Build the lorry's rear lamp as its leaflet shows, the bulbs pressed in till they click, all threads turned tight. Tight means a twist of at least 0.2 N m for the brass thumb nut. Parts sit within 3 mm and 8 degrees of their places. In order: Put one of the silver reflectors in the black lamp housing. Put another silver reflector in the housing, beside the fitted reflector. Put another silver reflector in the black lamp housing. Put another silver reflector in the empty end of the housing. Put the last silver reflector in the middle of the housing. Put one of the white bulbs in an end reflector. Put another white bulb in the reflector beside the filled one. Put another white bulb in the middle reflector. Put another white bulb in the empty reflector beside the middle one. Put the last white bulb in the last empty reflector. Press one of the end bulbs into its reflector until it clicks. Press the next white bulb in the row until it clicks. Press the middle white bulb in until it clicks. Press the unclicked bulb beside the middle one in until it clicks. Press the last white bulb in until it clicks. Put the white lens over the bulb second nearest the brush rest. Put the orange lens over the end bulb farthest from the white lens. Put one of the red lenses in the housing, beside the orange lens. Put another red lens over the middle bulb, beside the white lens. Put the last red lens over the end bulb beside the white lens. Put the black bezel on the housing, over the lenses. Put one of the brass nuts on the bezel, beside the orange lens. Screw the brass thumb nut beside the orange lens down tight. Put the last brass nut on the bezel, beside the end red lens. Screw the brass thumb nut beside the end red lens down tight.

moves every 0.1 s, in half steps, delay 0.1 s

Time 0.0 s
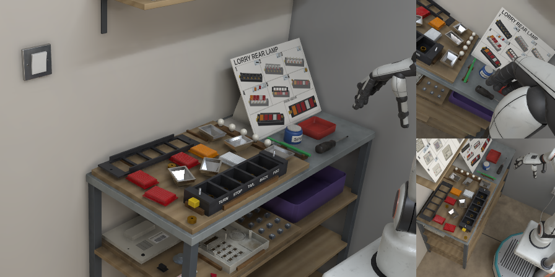C527 R647683677500600499432500573136t521485675i530648677m506649678r482650673l460647646e643604558

hold
R500504500
R500516500e500518500
R500534498e500536500
R500546498e500544500
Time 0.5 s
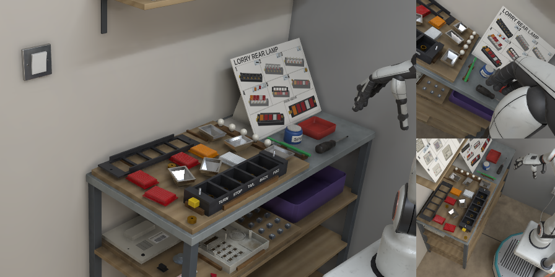C527 R647686677500600499432500573136t521485675i530648677m506649678r482650673l460647646e643605558

R500552500e500542502
R500546500e500540500
R498540498e500540498
R500536498e500542498
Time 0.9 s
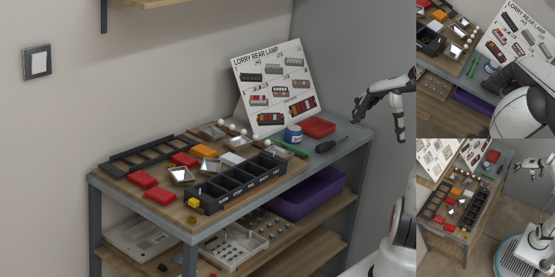C527 R647696677500600499432500573136t521485675i530648677m506649678r482650673l460647646e643614559

R500536498e500542500
R500530500e500542498
R500514500e500526498
hold
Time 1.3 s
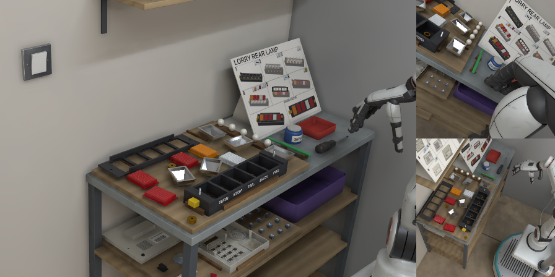C527 R647703677500600499432500573136t521485675i530648677m506649678r482650673l460647646e643624558

R500498500
hold
hold
hold
Ri499500500m500495500
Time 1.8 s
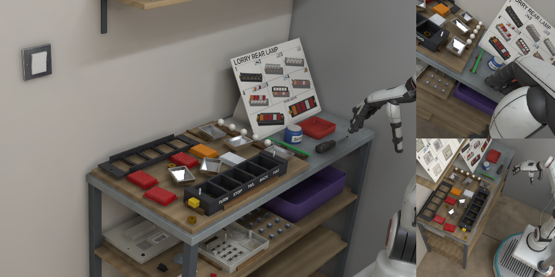C527 R647703677500600499432500573136t521485675i530648677m506649678r482650673l460647646e643625558

Ri496500500m500466495r500478502l501493503
Ri494500500m501428470r501439488l503462509
Ri494500499m502430444r503414448l509420487
Ri496500500m503460442r503439426l509421447
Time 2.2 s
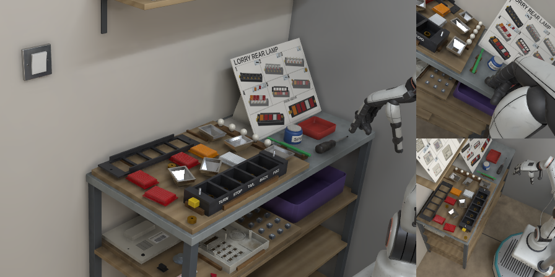C527 R647703677500600499432500573112t521484675i525648677m506587657r483598666l463616654e643625558

Rm502486467r502477447l504458436
Rm501496490r501498480l501493462
Rm500498493l501501489
Rr500500497l501500497
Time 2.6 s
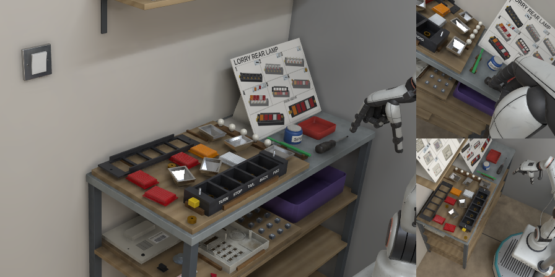C527 R647703677500600500432500573100t521484675i522648676m509562611r486556600l469554590e643625558

R500498500t500502501i499492502r500501494l501501495
R498480500t500507502i500486502
R492464501t500512501i500484501
R465478508500498500500t500513501i500489500
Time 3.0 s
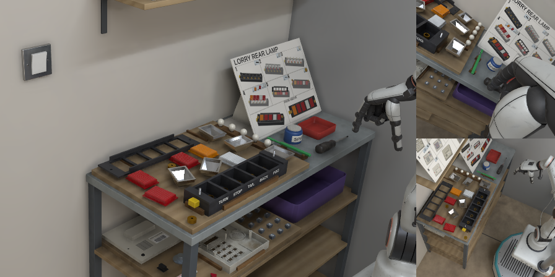C527 R646700677500600500432500573089t521489677i522636678m508562606r486557594l470555585e643625558

R432508519500496500500t500509500i499490500
R414528525500496500500i500495500
R412534525500496500500t500503498i500496500
R412534523502496502500t500509500
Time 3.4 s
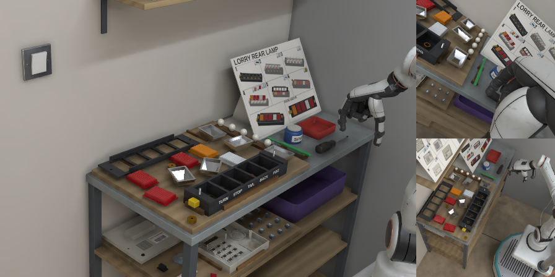C527 R632703681501600499430501571072t521500677i521624678m508562606r486557594l470555585e644625560

R410534523502496502500t500502500i500496500m500500499l500500499
R410532523502496502500t500511501i501485500m500500496r500501497l500501497
R410534525502496504500t500503500i500501500m501500500r500501500l500501500
R412534525504496504500m500500502r500500501l500500501
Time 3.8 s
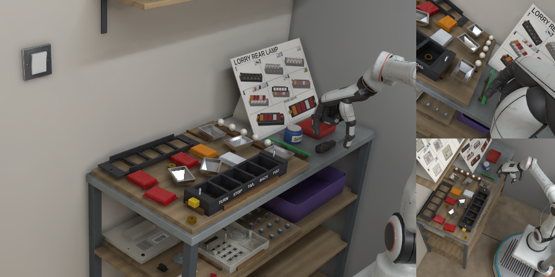C527 R612710687501600498428502569057t521510677i522614678m509562603r486557592l470556583e644625566

R412534523504496504500t500500499i500507499m500500502
R410534523502496504500t500500499i500502500
R412532525502496504500
R420530522502496502500
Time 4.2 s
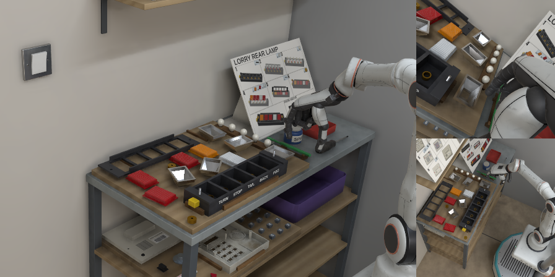C527 R593718692500600499425501567061t522510676i521623678m509562605r486557594l469556585e641626575

R431526517
R449520513504498504500
R467512509
R484504504
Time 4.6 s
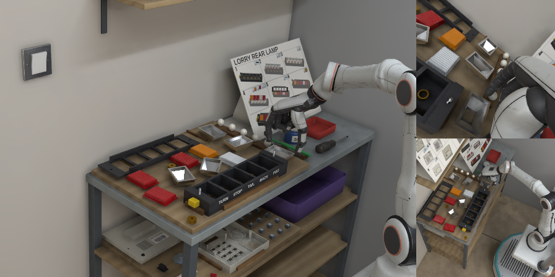C527 R579723696500600500424500565061t521510676i521623678m509562605r486557594l469556585e637628584

R496500500500500502500
hold
hold
hold
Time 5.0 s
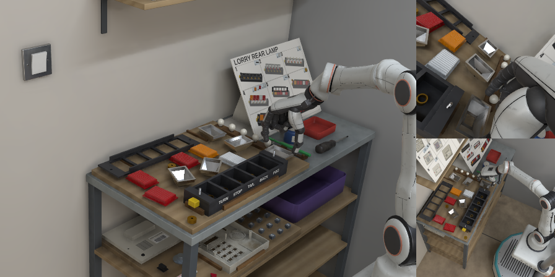C527 R578723697499600500424500565061t521510676i521623678m509562605r486557594l469556585e636628585

hold
R502498498
hold
R502496498
R502498498
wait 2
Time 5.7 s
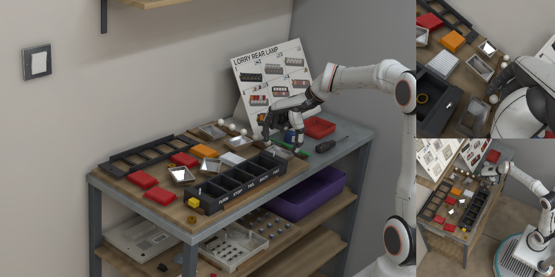C527 R578723697499600500424500565061t521510676i521623678m509562605r486557594l469556585e636628584

R500512498502500500500
R500524496
R500528496
R500520498
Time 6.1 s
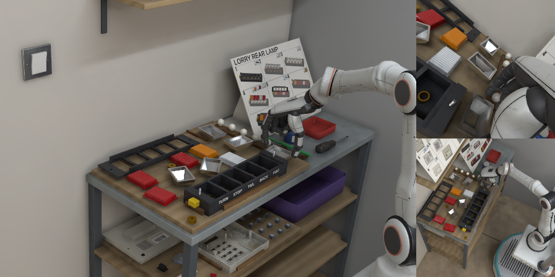C527 R578728696499600500424499565061t521510676i521623678m509562605r486557594l469556585e636629585

R502510498
R502502498
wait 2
Rt500507501i500496500
Ri500490500
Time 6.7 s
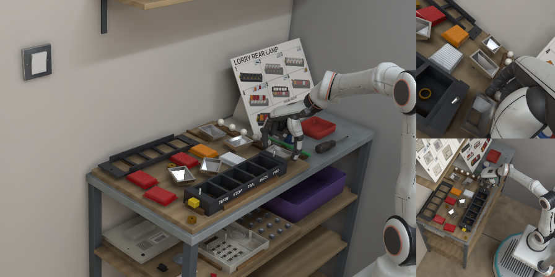C527 R578729696499600501424499565061t521510676i521623678m509562605r486557594l469556585e636629586

Rt500505500
Rt500499500i500501500
Rt500503500i500499500m500500498r500500498l501500498
Rt500504500m500500496r500500496l501500496
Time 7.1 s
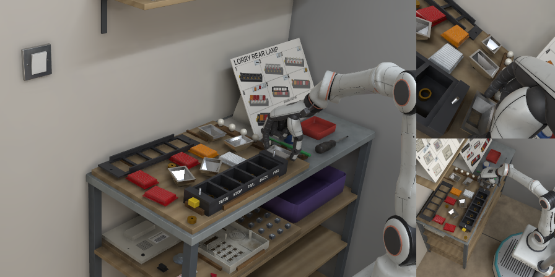C527 R578729696499600501424499565054t522514677i521617678m509562605r486557594l469556585e636629586

Ri500497500m500500495r500500496
Ri500496500m500500495r500500496l500501497
Rm500500496r500501497l500501497
Rt500503500r500501497
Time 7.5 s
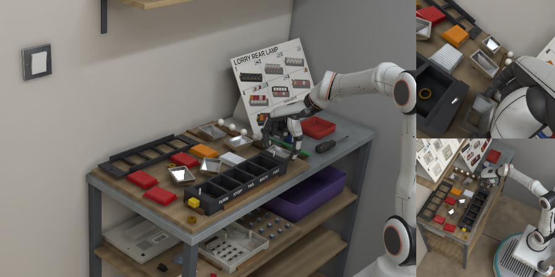C527 R578729696499600501424499565053t522515677i521618678m509562599r486557589l470556580e636629586

Rr500502498
R502490498
R502474498
R500456498
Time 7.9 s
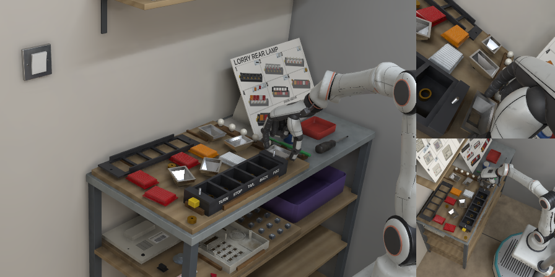C527 R578729696499600500424499565053t522515677i521617678m509562598r486559586l470557578e636629585

R500444496
R492436485500502500500
R480434464
R466442443
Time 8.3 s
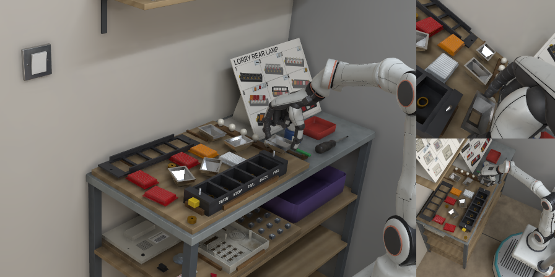C527 R577718695499600501424499565053t521515677i521617678m509562598r486559586l470557578e637627581

R459464428500502500500
R454490422
R459510428500502500500
R468528445498502500500
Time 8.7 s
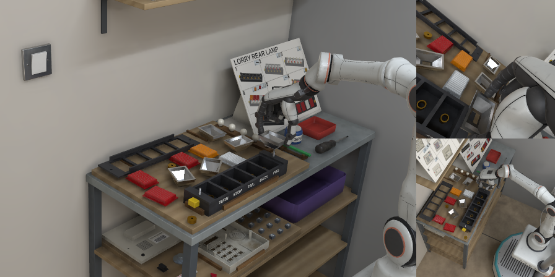C527 R568710681499600501425498567053t521515677i521617678m509562598r486559586l470557578e640625569

R483542466
R492538485498500500500
R498518496
hold
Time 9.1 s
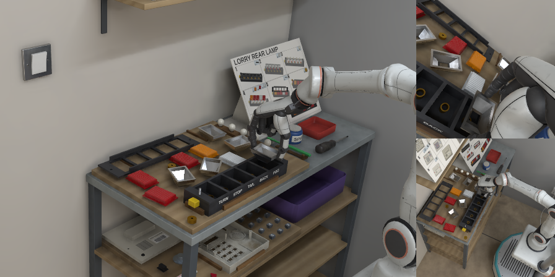C527 R564717672500600501426499568053t521515677i521617678m509562598r486559586l470557578e641625566

hold
R502510500
R502522500500500502500
R500526500500498502500
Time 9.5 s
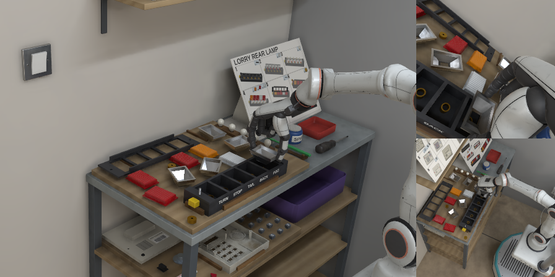C527 R563718672499600501426499567053t521515677i521617678m509562598r486559586l470557578e640625567

R500524500500498502500
R500518500
R502512500
R502506498
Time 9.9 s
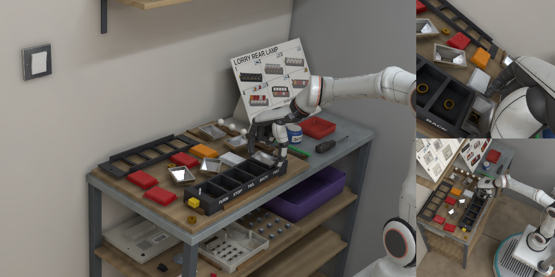C527 R563724673498600500426498567053t521515677i521617678m509562598r486559586l470557578e639625568

hold
hold
hold
Ri501497500
Rt500501500i500499500
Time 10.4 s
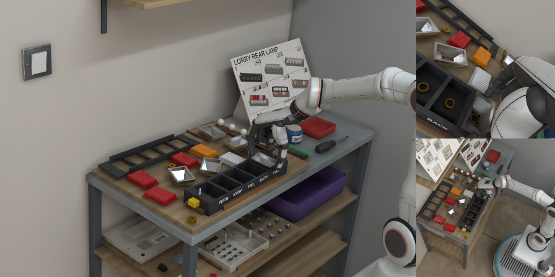C527 R563725672498600500426498567053t521515677i521617678m509562598r486559586l470557578e639625569

Rt500499500i500501500
Rt500498500i500501500
Rt500498500i500502500
Rt500497500i500503500
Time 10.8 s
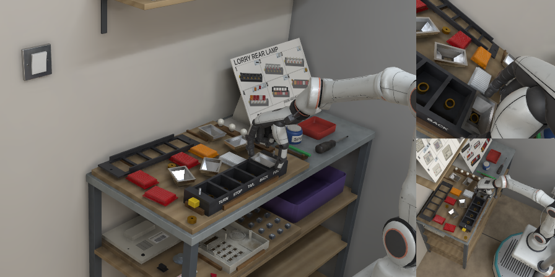C527 R563725672498600500426498567055t521514677i521619678m509562598r486559586l470557578e639625568

hold
Rm500500502r500499502l500500502
Rt500499500i500501500m500500505r500498504
Rm500500506r500498504l501498504
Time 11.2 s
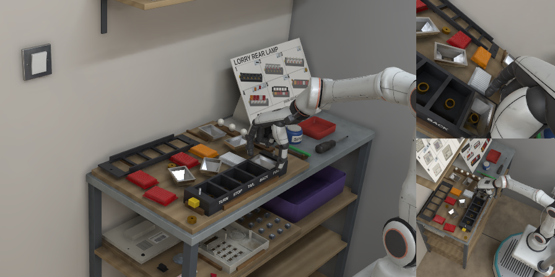C527 R563725672498600501426498567059t521511677i521621678m509562599r486558588l469557579e639625568

Rr499500503l501499504
Rm500500503r499500503
Rl500500502
R502494500r500500502
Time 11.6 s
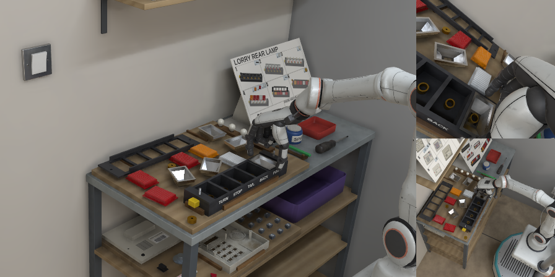C527 R563725672498600501426498567059t521511677i521622678m509562605r486557593l470556584e639625568

R500476502
R495460509
R475470535500502500500
R456490563500506500500
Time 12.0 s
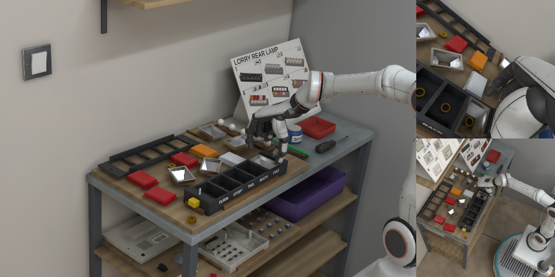C527 R562719674498600501426498567059t521511677i521622678m509562605r486557594l470555585e640625568

R444504580500508500500
R440506582500506500500
R440506580502506500500
R440506582502508502500
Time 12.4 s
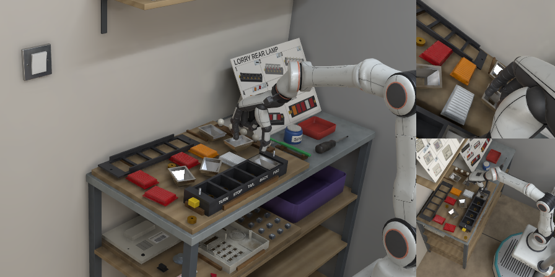C527 R550720691499600499429500570059t521511677i521622678m509562605r486557594l470555585e630629583

R440506582502508502500
R440506584504508502500
R440506582504508502500
R441506578504506502500
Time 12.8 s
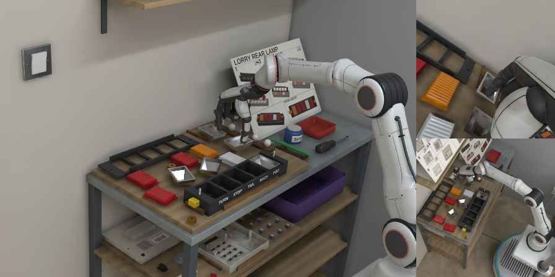C527 R537722709500600499433500574060t521511677i521622678m509562605r486557594l470555585e619638600

R445506576504506502500
R452506565504506502500
R465502550
R477500532502502502500
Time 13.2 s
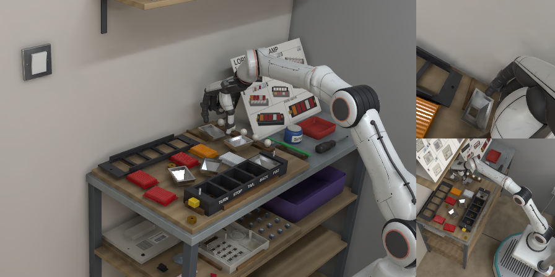C527 R525723726500600500436500577060t521511677i521622678m509562605r486557594l470555585e607656617

R490498517502502504500
hold
hold
hold
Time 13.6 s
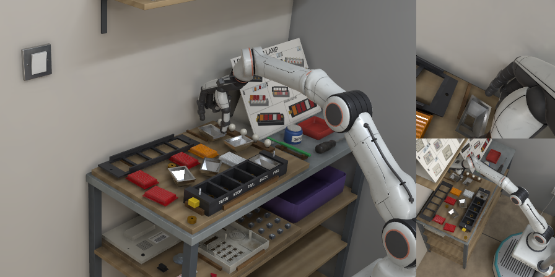C527 R523723728499600500437499578060t521511677i521622678m509562605r486557594l470555585e606658618

R502512498502502500500
R502524498
R502526496
R502520498
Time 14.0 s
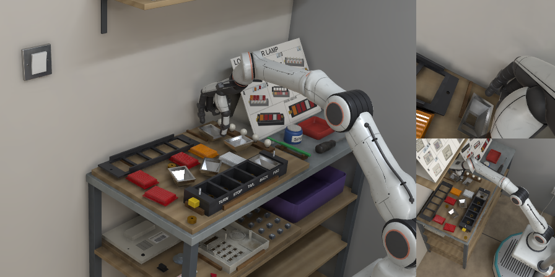C527 R523727728499600501438499578060t521511677i521622678m509562605r486557594l470555585e606658618

R502510498
hold
hold
R502498500
Rt500502500i500499500
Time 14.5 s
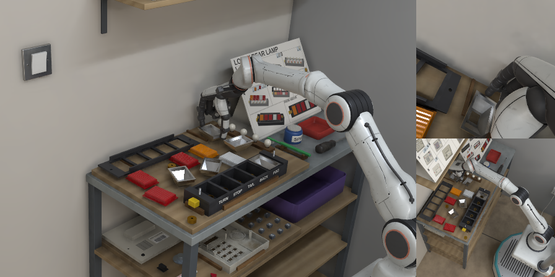C527 R523729728499600501438499578060t521511677i521622678m509562605r486557594l470555585e606657618

Rt500504500i500493500
Ri500491500
Rt500504500i500496500
Rt500501500i500500499
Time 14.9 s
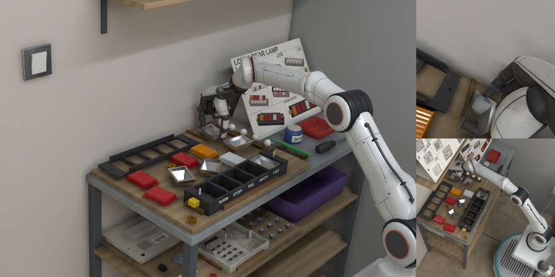C527 R524729728499600501438499578054t521513677i521616678m509562605r486557594l470555585e606657618

Rt500503500i500498500m500500497r500501497l501501497
Rm500500495r500500496l501500496
Rt500504500i500496500r500500496l501500496
Rm500500496r500501496l500501497
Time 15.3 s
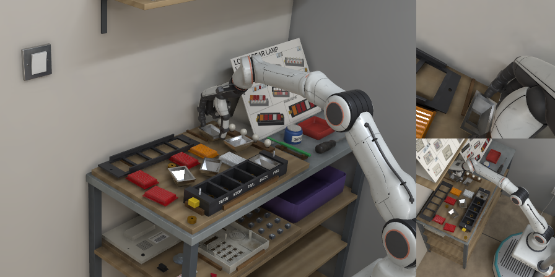C527 R524729728499600501438499578054t521514677i521617678m509562602r486557591l470556582e606657618

Rm500500497
Ri501497500m500500497r500501498l500501498
R502494498
R502482500
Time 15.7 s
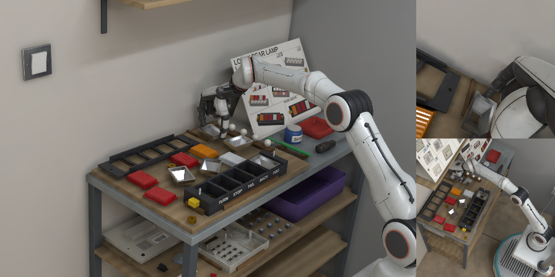C527 R524729728499600501438499578054t521514677i521616678m509562598r486558587l469557579e606657618

R504466498
R507454489
R512448477500498500500
R523462449500496500500
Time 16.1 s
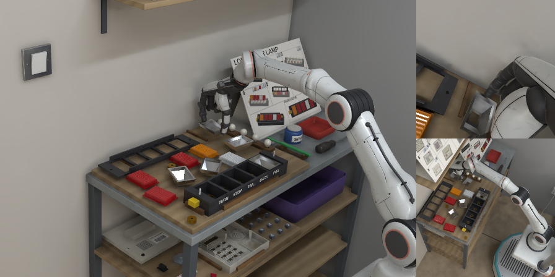C527 R524722727499600501438498578054t521514677i522616678m509562597r486558587l469557578e607654615

R535480424500494500500
R539490410500494500500
R541492407498494498500
R543494405498494498500
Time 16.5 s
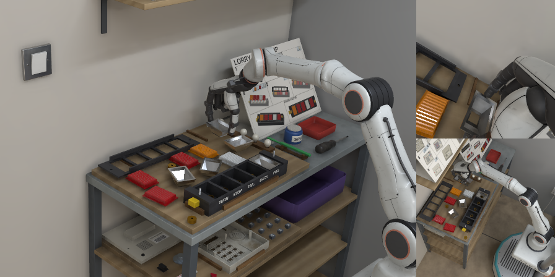C527 R530718713498600503435497576054t521514677i522616678m509562597r486558587l469557578e614642604

R541494407498492498500
R541494407496492498500
R541494407496494498500
R543494407498494498500
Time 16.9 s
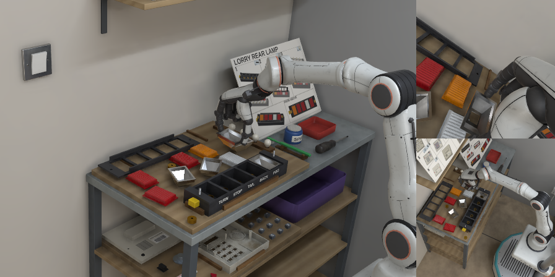C527 R539717693498600502431497572054t521514677i522616678m509562597r486558587l469557578e625631588

R543494407498492498500
R541494407496492498500
R539496410496494498500
R531504431496494498500
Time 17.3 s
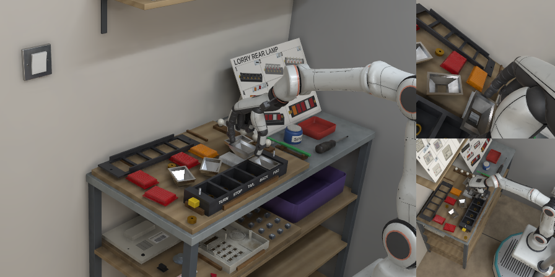C527 R549716670498600503427497569054t521514677i522616678m509562597r486558587l469557578e639625567

R523514451
R512512475
R505504491
Rt501504500r500501499
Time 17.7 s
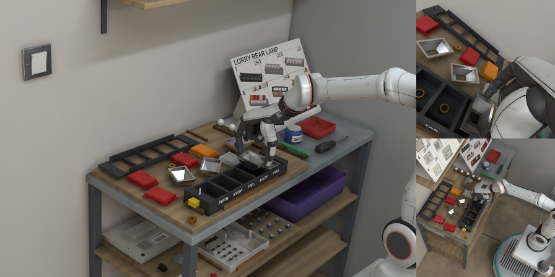C527 R553718661498600502426498567054t521514677i522616678m509562597r486558587l469557578e642625562

hold
hold
R502508500
R502520500
